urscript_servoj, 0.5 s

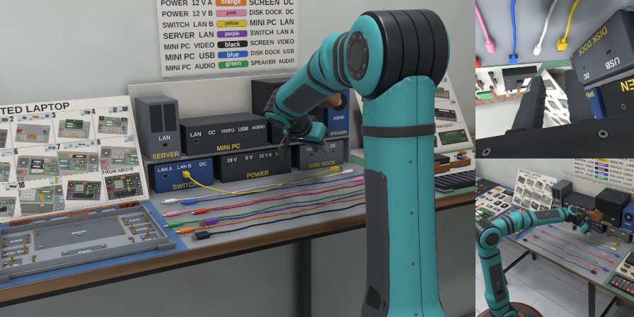R joints 14 1 109 -56 49 85, 703 -300 96, 31 -72 -62, 92 39 1, 23. Camera -426 499 415, 88 -42 -24, -44 -90 -4
servoj([0.2379, 0.0198, 1.9039, -0.9848, 0.8533, 1.4826])
rq_move(202)

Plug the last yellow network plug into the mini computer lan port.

servoj([0.2907, 0.2071, 1.7582, -1.0011, 0.9781, 1.6258])
